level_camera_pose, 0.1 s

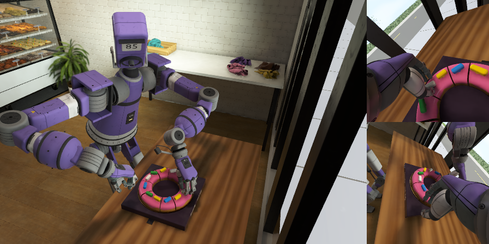R -205 726 709, 0 100 0, 80 0 60, 24, tips 15 27 124, 24 66 125, 6 66 125, -10 40 66. L 31 774 753, 0 100 -4, -58 3 81, 23, tips 15 -27 124, 24 -65 125, 6 -66 125, -10 -40 65. Base. Camera 855, 2 51 86, 100 -3 0
R449682427500600500580500560024t500500500i500500500m500500500r500500500 L508693438500600496442503581023t500500500i500500500m500500500r500500500 B500500500

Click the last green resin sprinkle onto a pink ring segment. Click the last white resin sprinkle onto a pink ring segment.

Rt500499500i500501500 L507690441500600496447503585024m500501500
